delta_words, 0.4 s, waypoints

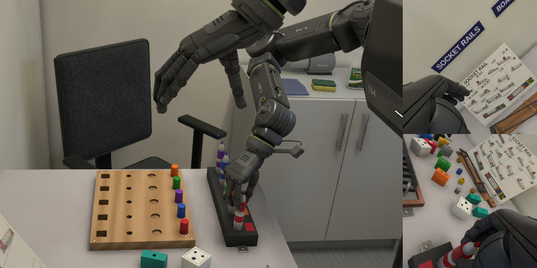R 135 617 943, 1 100 0, -76 1 -66, 14, tips 13 26 104, 20 54 105, 5 51 104, -9 36 47, -18 35 42. L 18 233 578, 0 100 0, 99 0 13, 81, tips 13 10 103, 18 -89 104, 3 -90 105, -11 -90 102, -24 -88 86. Base. Camera 720, 3 43 90, 100 -7 0

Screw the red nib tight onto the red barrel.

R left 1 near 1 ccw 6 open 7t499496500i500503500m500504500r500500500l500500500 L left 1 down 1 near 1 tipaway 0 B500500500
